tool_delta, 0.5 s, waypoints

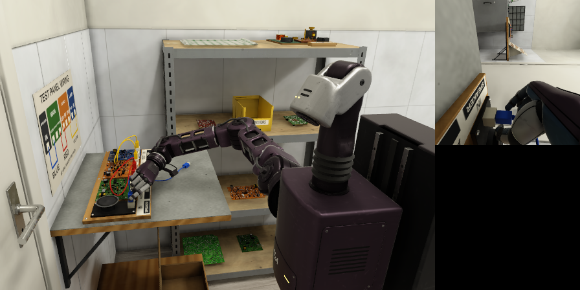R -252 520 878, -69 63 -35, 23 -26 -94, 17, tips 12 21 104, 12 65 106, 5 37 56, -8 35 49, -19 35 45. Base. Camera 1434, 1 37 93, 100 -2 0

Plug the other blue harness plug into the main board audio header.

R503502486500501500504t500496501i501498500m500499505r500499505l501498504 B500500500
